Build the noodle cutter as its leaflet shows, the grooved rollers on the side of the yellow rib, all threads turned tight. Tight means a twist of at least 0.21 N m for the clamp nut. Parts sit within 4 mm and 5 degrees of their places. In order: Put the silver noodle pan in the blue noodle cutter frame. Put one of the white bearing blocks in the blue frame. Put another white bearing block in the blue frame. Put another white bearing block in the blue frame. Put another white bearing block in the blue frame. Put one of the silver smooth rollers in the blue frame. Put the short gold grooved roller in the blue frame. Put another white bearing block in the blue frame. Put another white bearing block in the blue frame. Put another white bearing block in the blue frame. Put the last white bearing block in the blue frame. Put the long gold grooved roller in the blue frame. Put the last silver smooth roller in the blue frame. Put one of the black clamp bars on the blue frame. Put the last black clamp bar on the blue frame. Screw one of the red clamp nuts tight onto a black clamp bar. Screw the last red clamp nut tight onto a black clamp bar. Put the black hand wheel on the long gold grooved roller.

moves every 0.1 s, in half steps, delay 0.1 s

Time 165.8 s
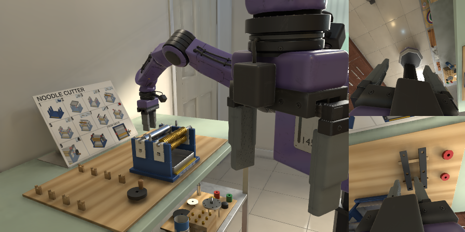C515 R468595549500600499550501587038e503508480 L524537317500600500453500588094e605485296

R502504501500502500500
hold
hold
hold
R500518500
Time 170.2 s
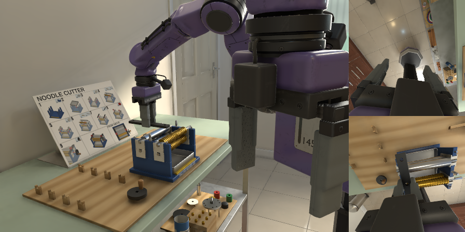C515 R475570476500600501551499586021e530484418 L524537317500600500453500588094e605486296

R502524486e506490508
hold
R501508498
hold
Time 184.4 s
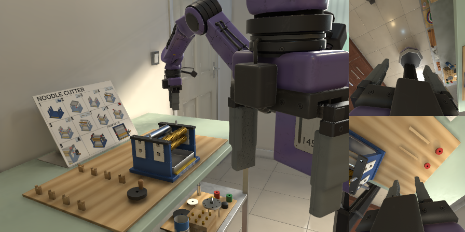C515 R496575554500600499469502595042e520490483 L524537317500600500453500588094e605485296

R494594607501440502500e492596600
R496594593503446503500
R498584566503462503500
R499570541503476503500
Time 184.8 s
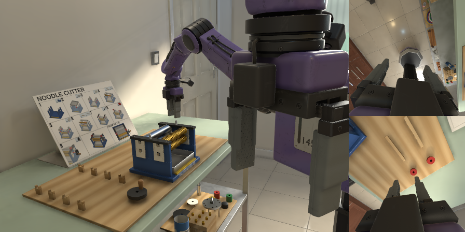C515 R495589570501600498440502580042e519504498 L524537317500600500453500588094e605486296

R499546518
hold
hold
hold
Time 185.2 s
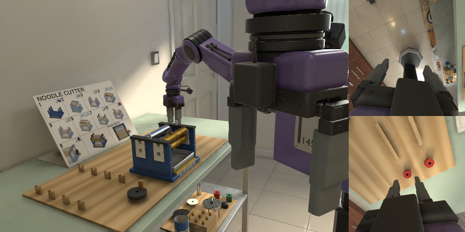C515 R495597574500600499434500575042e519508501 L524537317500600500453500588094e605485296

hold
hold
R498520501501496498500
R498538501501492498500
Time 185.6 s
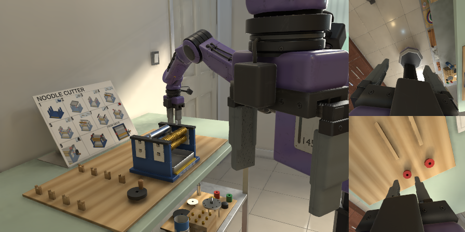C515 R495597574500600500434500575042e519508501 L524537317500600500453500588094e605485296

R498556501501490498500
R498562501
R499560502
R499552502
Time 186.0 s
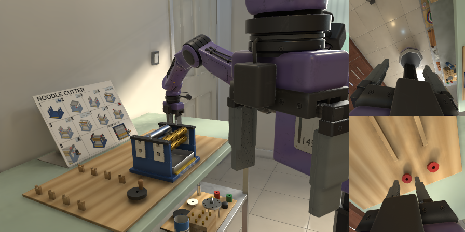C515 R494607574501600500431501572042e519513503 L524537317500600500453500588094e605485296

R500534500
hold
R500506500
hold
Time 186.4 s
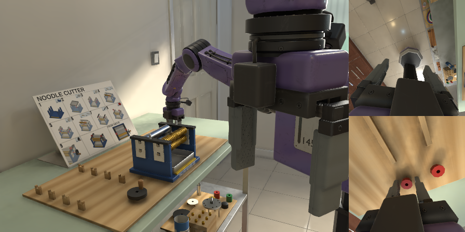C515 R494611574501600500431501572042e519516504 L524537317500600500453500588094e605485296

hold
hold
R500500500500500500460
R500500500500500500460
R500500500500500500470
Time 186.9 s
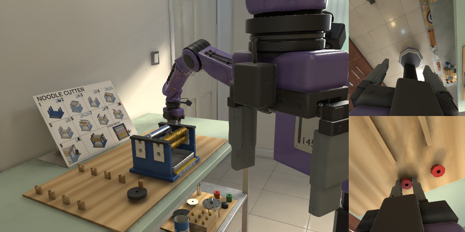C515 R494611574501600500431501572028e519516504 L524537317500600500453500588094e605485296

R500500500
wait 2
R501486498
R502462494
R502432480
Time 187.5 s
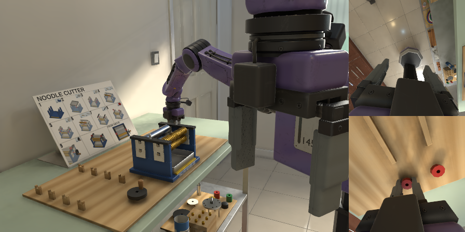C515 R494609574501600500431500572028e519514504 L524537317500600500453500588094e605485296

R504406457
R504390435
R507382419
R508380409498502499500e505400404
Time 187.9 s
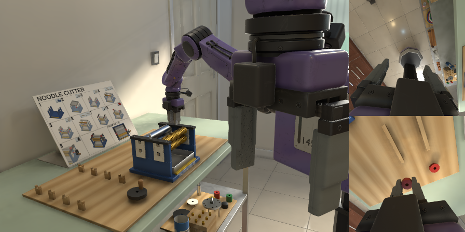C515 R495594566500600501431499572028e519501494 L524537317500600500453500588094e605485296

R509380405
R509386396498502499500
R508398386498502499500
R509416374
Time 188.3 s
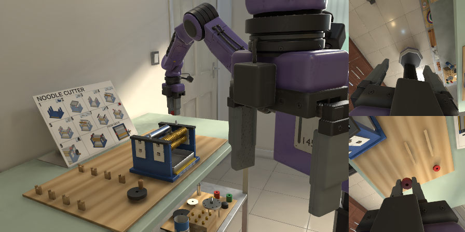C515 R496576551500600501432499573028e521486478 L524537317500600500453500588094e605485296

R511436362498502499500e527442370
R511458353e527454368
R511476347498504499500e530466367
R509494353e533476378
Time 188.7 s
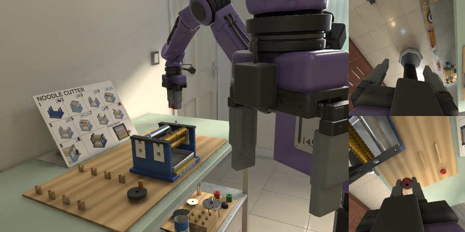C515 R497567529499600501432499574028e525477457 L524537317500600500453500588094e605485296

R509506367e531484392
R508518398
R506528437
R503530470
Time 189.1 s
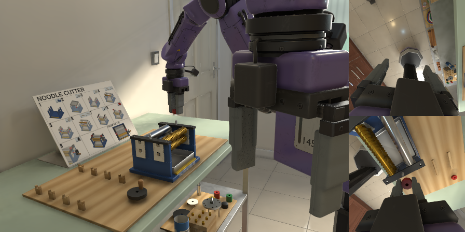C515 R498569511499600501433499575028e529475443 L524537317500600500453500588094e605485296

R501524490
hold
hold
hold
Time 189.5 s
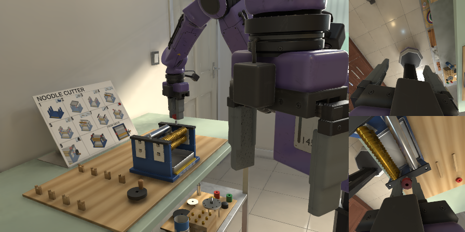C515 R498572510499600500433500575028e529476443 L524537317500600500453500588094e605485296

hold
hold
hold
hold
hold
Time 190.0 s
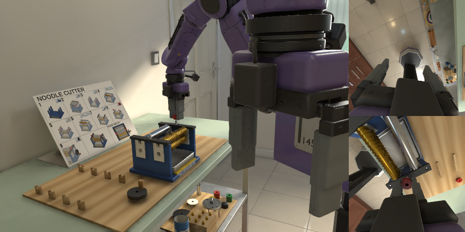C515 R498572510499600500433500574028e529476443 L524537317500600500453500588094e605485296

hold
R500502500
R499504502
R499506502
R499510502
R499512502
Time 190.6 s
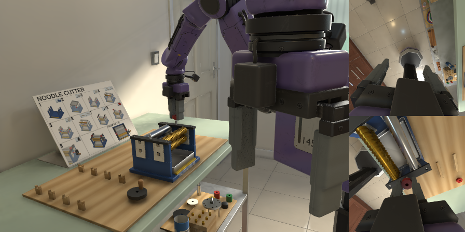C515 R498573510500600500433500574028e528476443 L524537317500600500453500588094e605485296

R500512500
R500512500
R500512500
R500514500
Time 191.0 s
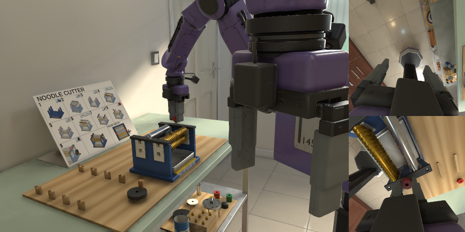C515 R498575510500600500433500574027e527476444 L524537317500600500453500588094e605485296

R500512500
R500510500
hold
hold
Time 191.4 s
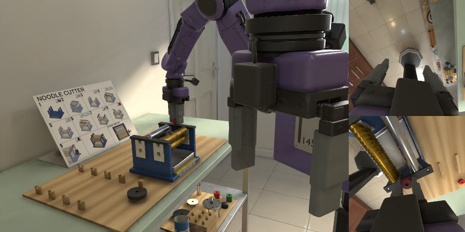C515 R498576510500600500433500574027e527476445 L524537317500600500453500588094e605485296

hold
R500504500500546500500e483514487
R500504500498592499500
R500504500498628499500e463530469
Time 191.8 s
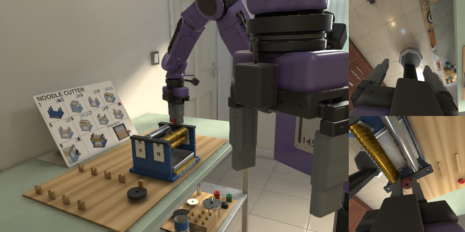C515 R498576510500600500441500581027e525478444 L524537317500600500453500588094e605485296

R500504500500644500500
R499504502500650500500
R499504502498652499500e464532473
R499504502498652499500
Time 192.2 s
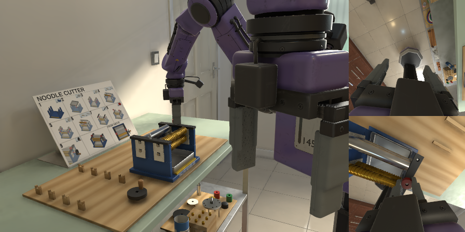C515 R498576510500600500503500600027e521481440 L524537317500600500453500588094e605486296

R499504504498652499500
R499504504498652499500e470530481
R499504504498654499500
R501504504498654499500e473530484
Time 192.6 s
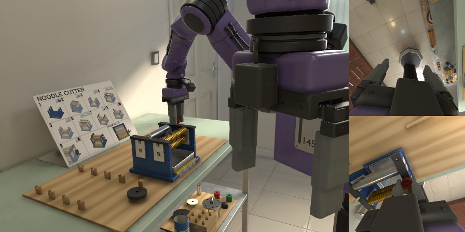C515 R498576509500600500581500559027e516487435 L524537317500600500453500588094e605485296

R500504506500654500500
R500504506500652500500e481526488
R502504507500652500500
R503504505500652500500e482522491
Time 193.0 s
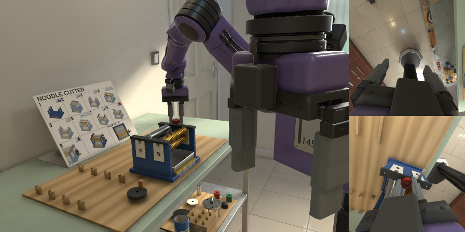C515 R497576509500600500598500481027e513490433 L524538316500600500453500588094e605486296

R503504505500654500500
R505504506500654500500e484522491
R505504506500654500500
R505504504500652500500e487520494
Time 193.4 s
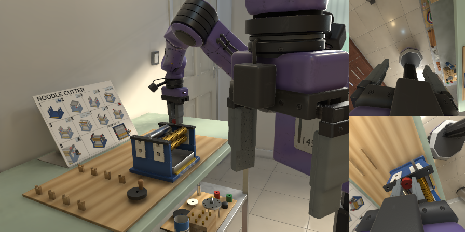C515 R497576509500600500561500421027e511492432 L523537317500600500453500588094e605485296

R505504504500652500500
R505504504498652499500e487518494
R508504502498646499500
R506502502498608499500
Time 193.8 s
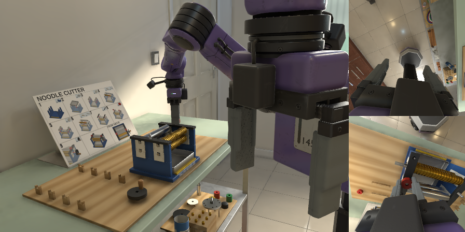C515 R497576510499600500474500403027e509495431 L523537317500600500453500588094e605486296

R506502502499564498500
hold
hold
hold
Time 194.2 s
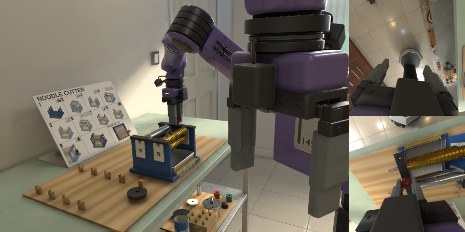C515 R497576510499600500441500419027e509496431 L523537317500600500453500588094e605486296

hold
R502500501500500500500
hold
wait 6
R502500501500492500511
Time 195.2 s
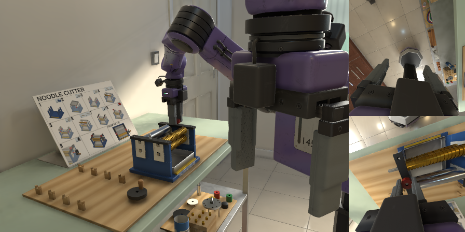C515 R497576510500600500441500419027e509496431 L524537317500600500453500588094e605486296

R504502501498456499500
R504502499498412499500e505492506
R504502499500376500500
R502500501500358500500e507490504
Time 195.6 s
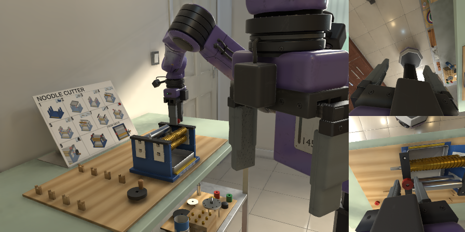C515 R498577510500600500473500404038e510495431 L524537317500600500453500588094e605486296

R500500500500352500500
R500500500500350500500e509486507
R500500500500350500500
R500500500500350500500e512484508
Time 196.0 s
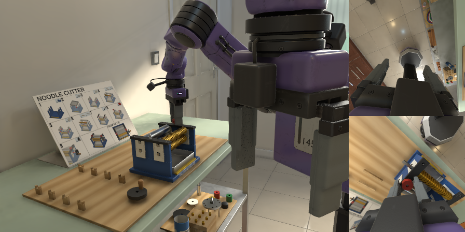C515 R498577510500600500551500414038e511492432 L524537317500600500453500588094e605486297

R500498500500350500500
R500498500500350500500e514482510
R500498500499350502500
R500500500500348500500e515480513
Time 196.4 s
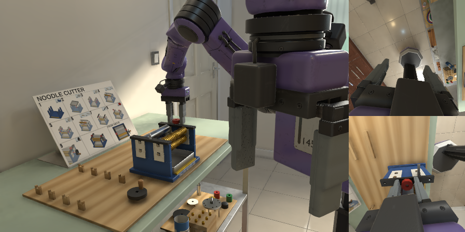C515 R498576510500600500597500478038e514489434 L524537317500600500453500588094e605486297

R500500500500348500500
R500500500500348500500e519478514
R500500500500350500500
R500500500500350500500e524476519
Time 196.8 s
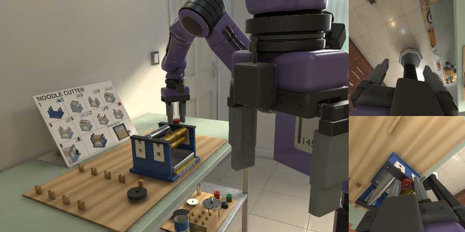C515 R498577510500600500583500556038e517485437 L524537317500600500453500588094e605486296

R500500500500350500500
R500498500500350500500e529472523
R500498500499350502500
R500498500499350502500e532472526
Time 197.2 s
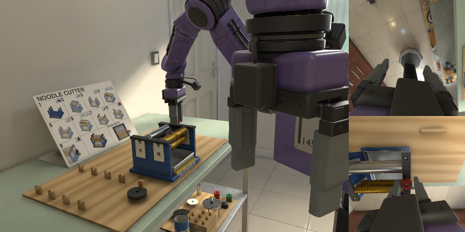C515 R498576510500600500516500599038e522481441 L524537317500600500453500588094e605486296

R500500500500348500500
R500500500502348501500
R500500500502350501500e541472537
R500498500500350500500e530480525
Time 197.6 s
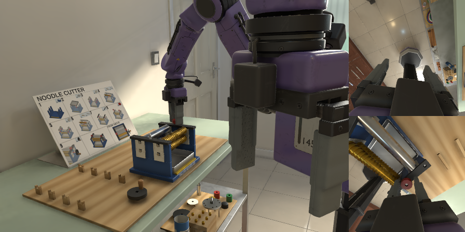C515 R498576510500600500439500579038e528476446 L524537317500600500453500588094e605486296

R500498500500350500500e516488515
R500498500500350500500e515490513
R500500500499350502500e525486522
R500500500499356502500
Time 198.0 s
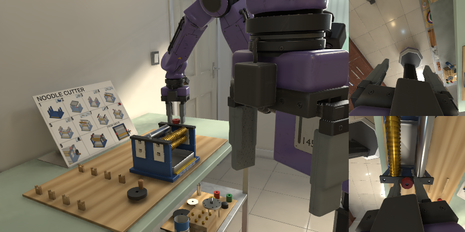C515 R498576510500600500402500520038e530475448 L524537317500600500453500588094e605486296

R500500500499394502500
hold
R500500500502474501500
hold
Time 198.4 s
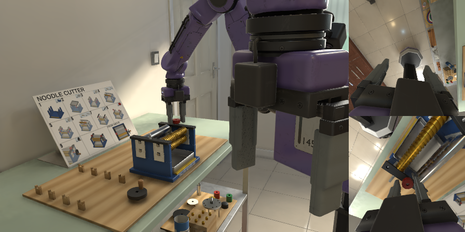C515 R498576510500600499406500465038e535472453 L524537317500600500453500588094e605486296

hold
hold
R502498501500546500462
R502500501500592500500e466516467
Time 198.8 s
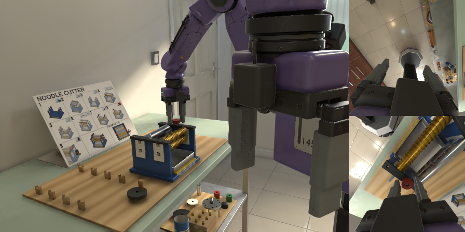C515 R498576510500600500405500468032e535473452 L524537317500600500453500588094e605486297

R500500500500628500500
R502500501498644499500e449528454
R502500501498648499500
R502500501501650498500
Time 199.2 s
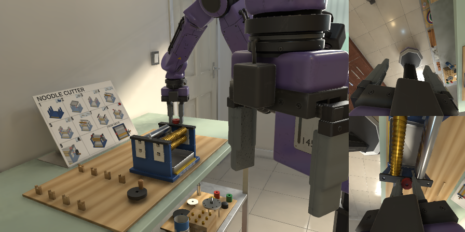C515 R497576510499600499407500538028e528476446 L524537317500600500453500588094e605486296

R502500501501650498500e455534460
R502500501501652498500
R502500501501652498500e460536466
R501500502501652498500
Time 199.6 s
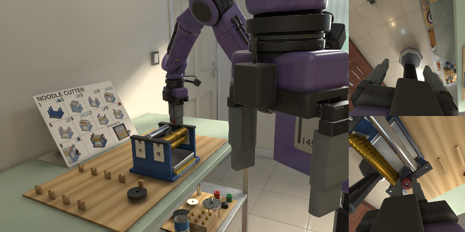C515 R498576510499600500464500593028e522481440 L524537317500600500453500588094e605486296

R501500502498650499500e466534474
R501500502498650499500
R501500502498650499500
R501500502500652500500e474528482
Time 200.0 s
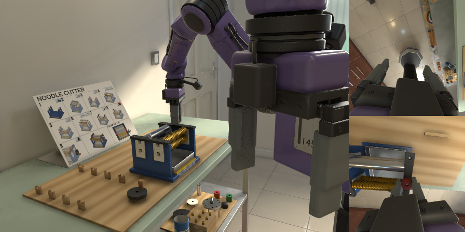C515 R498576510500600500543500590028e517486436 L524537317500600500453500588094e605486297

R501500502500652500500
R501500502500650500500e477526485
R501500502500650500500
R501500502498650499500e481524488
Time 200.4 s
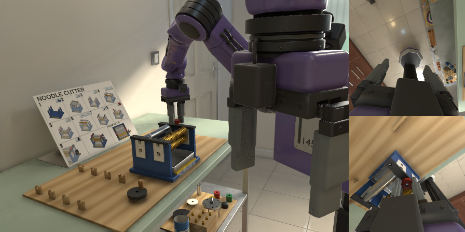C515 R497576510500600500595500530028e514489434 L524537317500600500453500588094e605486296

R501500502498652499500
R501500502500652500500e484522491
R503500503501652498500
R501500502501650498500e486520492
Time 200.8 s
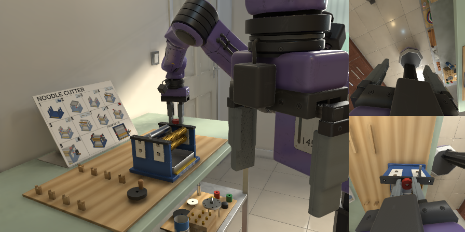C515 R497576510500600500587500451027e511492432 L524537317500600500453500588094e605486296

R501500502501650498500
R501500502501650498500e488518492
R501500502501650498500
R501500502498652499500e489516495
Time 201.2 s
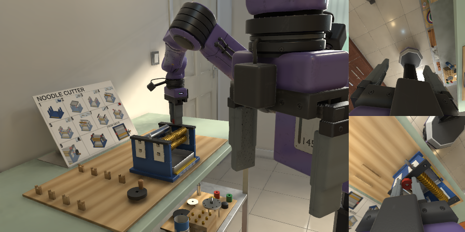C515 R497576510499600500524500403027e510495431 L524537317500600500453500588094e605486296

R501502502498652499500
R501502502498644499500e488516497
R501500502498606499500
hold
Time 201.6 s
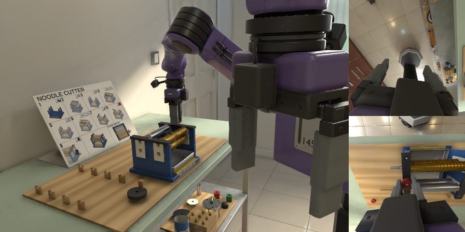C515 R497577510499600500456500410027e509496430 L524537317500600500453500588094e605486296

hold
hold
hold
hold
